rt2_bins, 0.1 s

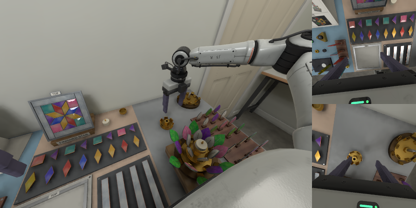R 476 -305 96, 3 0 -100, 10 -100 0, 94. L 350 270 219, 0 0 -100, 0 -100 0, 128. Base. Camera 146 -37 477, 67 -33 -66, -44 -90 0

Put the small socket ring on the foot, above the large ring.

0 123 138 121 128 130 129 67 128 128 128 128 128 128 0 128 128 128
